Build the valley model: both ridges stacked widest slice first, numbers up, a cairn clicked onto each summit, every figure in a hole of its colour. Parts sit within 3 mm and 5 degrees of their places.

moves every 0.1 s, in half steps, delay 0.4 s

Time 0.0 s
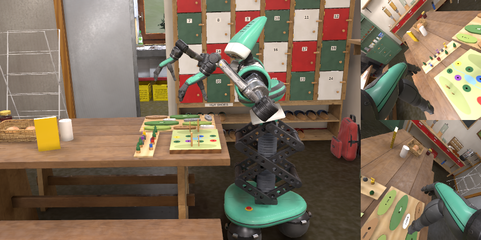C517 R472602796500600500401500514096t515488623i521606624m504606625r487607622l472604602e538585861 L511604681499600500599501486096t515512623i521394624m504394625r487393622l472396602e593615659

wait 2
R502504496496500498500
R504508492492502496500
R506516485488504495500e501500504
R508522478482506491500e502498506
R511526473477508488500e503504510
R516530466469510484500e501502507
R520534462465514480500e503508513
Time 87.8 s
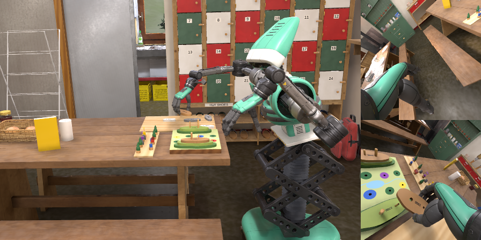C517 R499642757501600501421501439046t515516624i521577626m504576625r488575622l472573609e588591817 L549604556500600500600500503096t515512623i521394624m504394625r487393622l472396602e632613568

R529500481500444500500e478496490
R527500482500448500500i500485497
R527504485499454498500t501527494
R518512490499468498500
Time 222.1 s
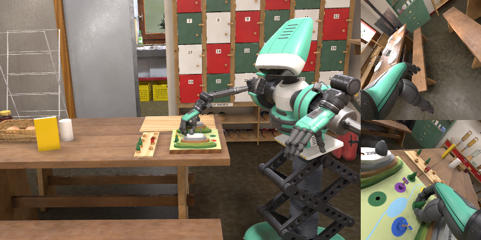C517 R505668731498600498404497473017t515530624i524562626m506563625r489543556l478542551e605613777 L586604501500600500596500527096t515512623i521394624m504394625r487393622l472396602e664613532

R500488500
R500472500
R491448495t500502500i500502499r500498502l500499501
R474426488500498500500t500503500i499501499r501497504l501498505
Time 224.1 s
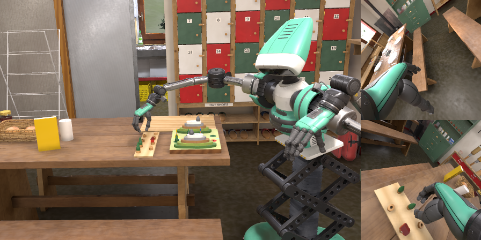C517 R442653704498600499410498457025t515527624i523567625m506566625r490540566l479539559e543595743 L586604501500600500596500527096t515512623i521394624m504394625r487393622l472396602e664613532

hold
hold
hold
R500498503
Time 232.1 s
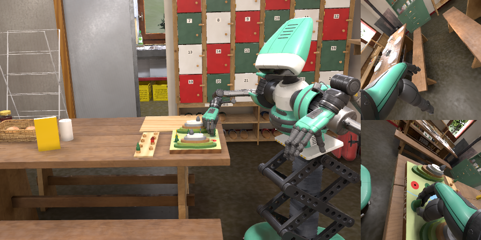C517 R538667730499600497451497413008t511535623i523562625m506554623r490543556l478542551e629620772 L586604501500600500596500527096t515512623i521394624m504394625r487393622l472396602e664613532

Rt507508498i498491497
hold
hold
hold
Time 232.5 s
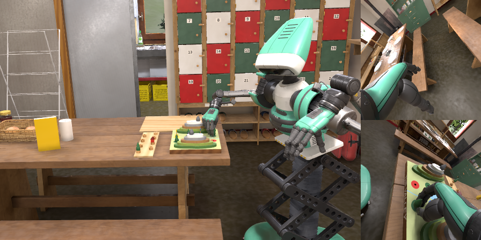C517 R538667730499600497451497413007t512535623i524562625m506553623r490543556l478542551e628620771 L586604501500600500596500527096t515512623i521394624m504394625r487393622l472396602e664613532

R500500500t507507498
hold
hold
hold
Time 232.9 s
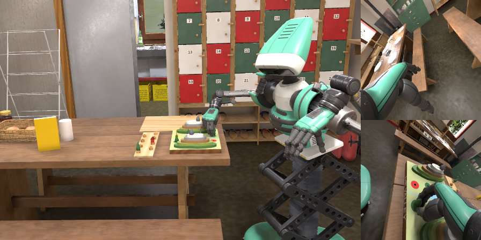C517 R538667730499600497451497413008t512535623i523562625m506553623r490543556l478542551e628620771 L586604501500600500596500527096t515512623i521394624m504394625r487393622l472396602e664613532

Rt504507498i499493498
Rt501503499i500498499
Rt500499500i500501500
Rt500499500i500501500m500502500
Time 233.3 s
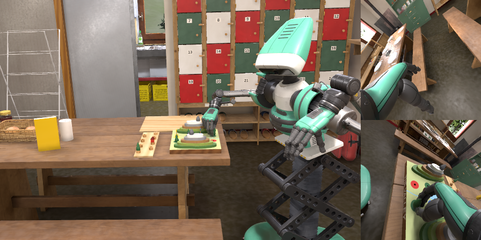C517 R538667730499600497451497413009t514534624i523562625m506553623r490543556l478542551e628620772 L586604501500600500596500527096t515512623i521394624m504394625r487393622l472396602e664613532

Rt501498500i500502500m500503500
Rt501498500i500502500m500503500
Rt501496500i500503500m500504500
R500498500
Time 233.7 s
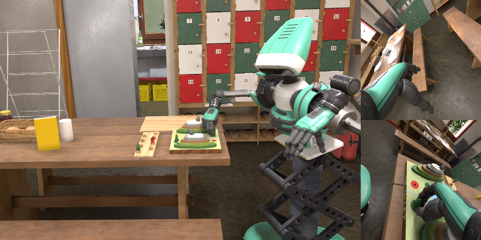C517 R538667730499600497451497413010t514533624i523563625m506553623r490543556l478542551e628620772 L586604501500600500596500527096t515512623i521394624m504394625r487393622l472396602e664613532

Ri500501500m500507501r500499502l500499503
Ri500499500m500506502r500498506
R500498500m500506502r500499504l501497504
R503482500r501497504l501499505
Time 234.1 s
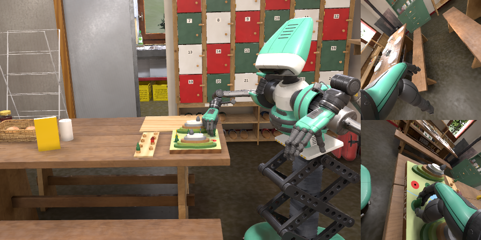C517 R538668730500600497451497413016t514531624i523565625m506557623r490543556l478542551e628620772 L586604501500600500596500527096t515512623i521394624m504394625r487393622l472396602e664613532

R502460499t501499501m500502501r500498504
R480440488500502500500
R450428474500506500500r500500502l500500502e437488521
R417438460500510500500r500501502e403478527
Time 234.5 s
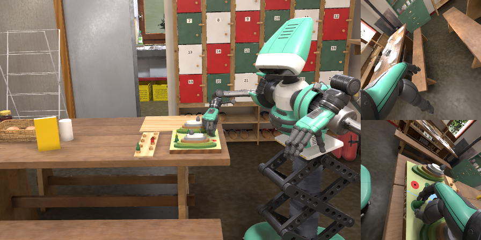C517 R538667730500600497451497413022t514528624i523566625m506564624r490541560l478540554e628620772 L586604501500600500596500527096t515512623i521394624m504394625r487393622l472396602e664613532

R395456450500514500500i501501500e382466524
R386472445500514500500e371450514
R383482444500516500500e374444502
R381490443500516503500
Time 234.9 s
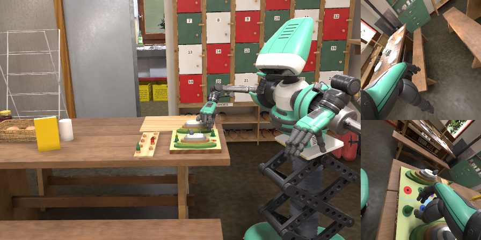C517 R531654726499600497448497415023t515527625i523565625m506566625r490539564l479539559e616617775 L586604501500600500596500527096t515512623i521394624m504394625r487393622l472396602e664613532

R380492444500516503500
R380498444500516503500
R380500444500516503500
R380502444500516503500e396454438
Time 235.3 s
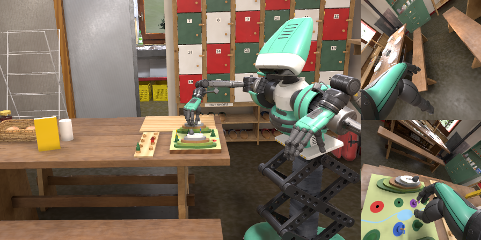C517 R506648714500600498439498421024t515527625i524566625m506566625r490540566l478539559e588605776 L586604501500600500596500527096t515512623i521394624m504394625r487393622l472396602e664613532

R378502445500516503500e400458425
R378504448501516504500e408470415
R380512447503516503500e415486405
R383516447501516504500e420498395
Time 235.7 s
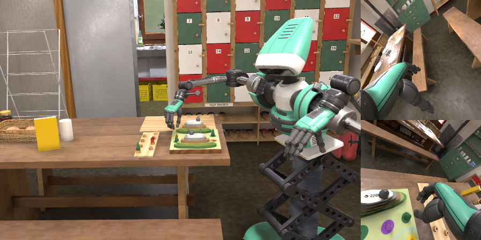C517 R480648702499600498431498428024t515527625i524566625m506566625r490540566l478539559e563594765 L586604501500600500596500527096t515512623i521394624m504394625r487393622l472396602e664613532

R391524451500516503500
R422530466500512503500
R457532484
R483522499
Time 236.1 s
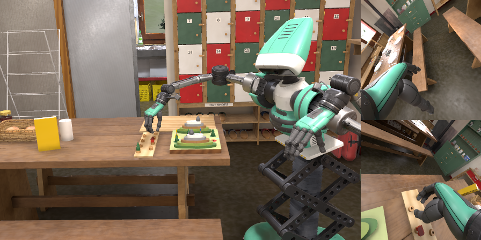C517 R455649690499600498423498436024t515527625i524566625m506566625r490540566l478539559e544590744 L586604501500600500596500527096t515512623i521394624m504394625r487393622l472396602e664613532

hold
R501500504501502502500
hold
hold
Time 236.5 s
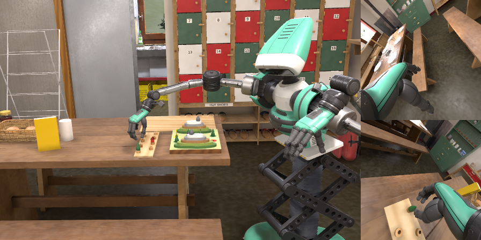C517 R441655684499600498419498441024t515527625i524566625m506566625r490540566l478539559e537594732 L586604501500600500596500527096t515512623i521394624m504394625r487393622l472396602e664613532

hold
hold
hold
R498510501
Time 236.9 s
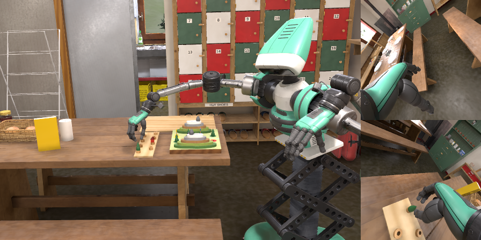C517 R441656684498600499419497442024t515527625i524566625m506566625r490540566l478539559e537595731 L586604501500600500596500527096t515512623i521394624m504394625r487393622l472396602e664613532

R498524501
R500538500
R500544500
R500538500
R500526500
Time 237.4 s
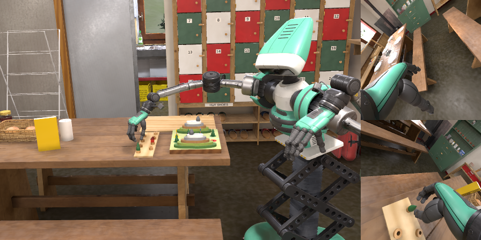C517 R440658684498600499419497442024t515527625i524566625m506566625r490540566l478539559e537596731 L586604501500600500596500527096t515512623i521394624m504394625r487393622l472396602e664613532

R500520500
R500516500
hold
hold
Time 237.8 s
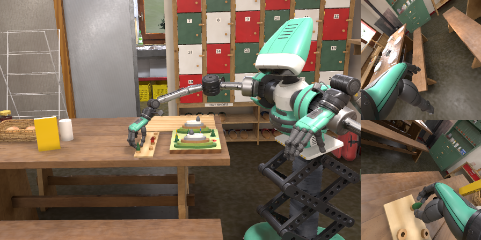C517 R440666684498600499419497442024t515527625i524566625m506566625r490540566l478539559e536599730 L586604501500600500596500527096t515512623i521394624m504394625r487393622l472396602e664613532

hold
Rt500504500i500498500m500497500
R500500500t500506500i500496500m500495500
Rm500495500
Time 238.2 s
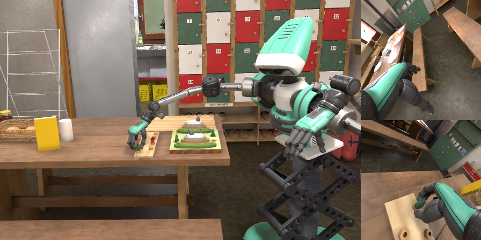C517 R440669684498600499419497442024t515527625i524566625m506566625r490540566l478539559e536601730 L586604501500600500596500527096t515512623i521394624m504394625r487393622l472396602e664613532

Rt500505500i500496500m500495500
Rt500500499i499496501m500499500
Rt500502499i499500500m500499499
Rt500507498i499499499m500497498
Rt501512497i499497498m500495498r500500497l501500498
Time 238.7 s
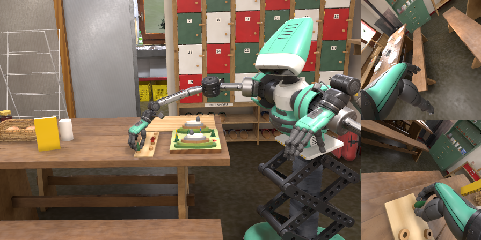C517 R440669684498600499419497442016t515532625i524563625m507562626r490540566l478539559e536601730 L586604501500600500596500527096t515512623i521394624m504394625r487393622l472396602e664613532

Rt500510498
Rr500500497l501500497
R500496500r500500497
R500482500l500500498
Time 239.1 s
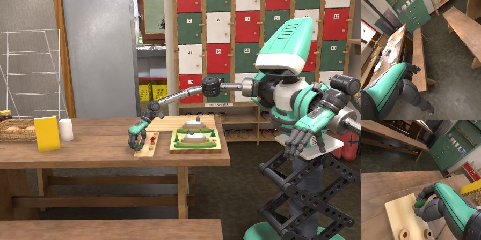C517 R440669684498600499419497442015t515532624i523563625m507561625r490540566l478539559e536601730 L586604501500600500596500527096t515512623i521394624m504394625r487393622l472396602e664613532

R503464500r500500497l500500498e504476507
R521444503e510460528
R542428509500498500500r500501497l501501498e527452553
R567418517500496500500e540450573
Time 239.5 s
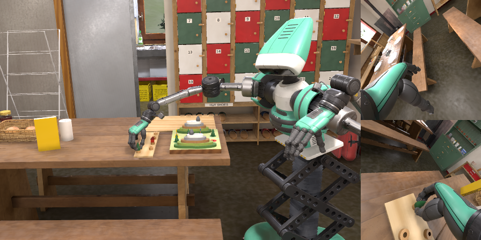C517 R440667684498600499419497442014t515533625i523562625m507561625r490540561l479539556e536601730 L586604501500600500596500527096t515512623i521394624m504394625r487393622l472396602e664613532

R588416520t500510497i500496499m499494498l500501498e555454584
R604426525502496499500t500512497i500495499r500501498e567466590
R614442527500494497500t500512496l500501498e575488589
R619456530500494497500r499501499e582508582
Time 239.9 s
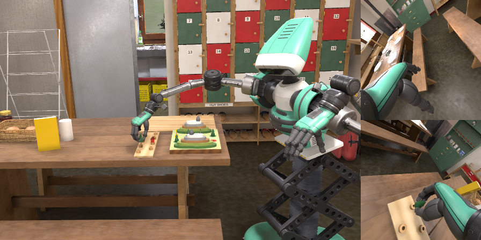C517 R448653686497600499420497441014t515533625i523562625m507561625r490540558l479540553e541591740 L586604501500600500596500527096t515512623i521394624m504394625r487393622l472396602e664613532

R624468532500494497500i499495498r499501499l500501499e587522576
R625484534500492497500m500493497r499502499
R623492535500492497500
R624500539500492497500
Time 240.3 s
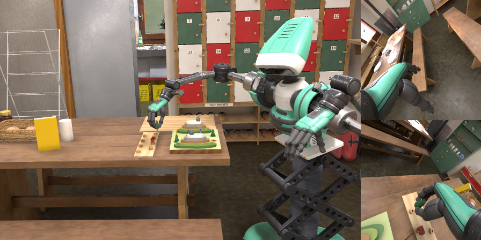C517 R471639691496600499421496438013t515534624i524562625m506561626r490541556l479541551e558588759 L586604501500600500596500527096t515512623i521394624m504394625r487393622l472396602e664613532

R623510543500490497500
R613534544500490497500e607584525
R597560544502490499500
R566584536502492499500
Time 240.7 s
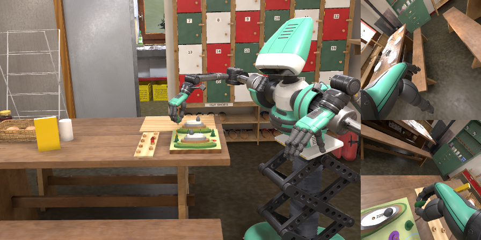C517 R494637697496600498424496435013t515533624i524562625m506561625r490543556l478542551e573595770 L586604501500600500596500527096t515512623i521394624m504394625r487393622l472396602e664613532

R540598526500494497500
R519580513500496497500e538516499
R507550505
R500522503
